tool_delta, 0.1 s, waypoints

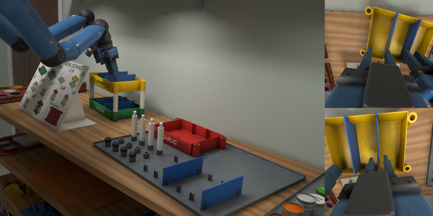R -216 313 1693, 25 94 23, 67 0 -75, 28. L -292 276 1789, 27 94 20, 59 0 -81, 38. Base. Camera 527, 2 27 96, 100 -6 0

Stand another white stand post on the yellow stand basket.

R472498473506500483510 L462512502501500494501 B500501500
